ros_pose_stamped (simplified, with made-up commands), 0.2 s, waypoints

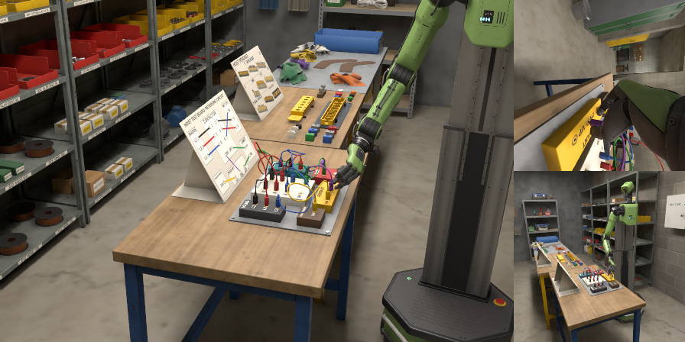R 441 -368 867, 38 -59 -71, 84 54 1, 13, tips 15 27 124, 15 66 125, 6 43 74, -10 40 66. Base. Camera 2150 201 1676, -82 -41 -40, -46 89 1
pose: {position: {x: 0.4413, y: -0.3675, z: 0.8669}, orientation: {x: 0.445, y: 0.811, z: -0.179, w: 0.334}}
gripper: {position: 0.0127}
thumb: {thumb_x: 0.0151, thumb_y: 0.0272, thumb_z: 0.1241}
index: {index_x: 0.0152, index_y: 0.0664, index_z: 0.1255}
middle: {middle_x: 0.0065, middle_y: 0.0434, middle_z: 0.0736}
ring: {ring_x: -0.0099, ring_y: 0.0401, ring_z: 0.0661}
base: {forward: 0.0000, left: 0.0000, turn_left: 0.000}

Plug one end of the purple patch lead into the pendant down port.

pose: {position: {x: 0.4404, y: -0.3659, z: 0.8677}, orientation: {x: 0.446, y: 0.810, z: -0.180, w: 0.334}}
thumb: {thumb_x: 0.0144, thumb_y: 0.0281, thumb_z: 0.1239}
index: {index_x: 0.0150, index_y: 0.0668, index_z: 0.1254}
middle: {middle_x: 0.0064, middle_y: 0.0435, middle_z: 0.0739}
ring: {ring_x: -0.0099, ring_y: 0.0399, ring_z: 0.0653}
base: {forward: 0.0006, left: 0.0000, turn_left: 0.000}
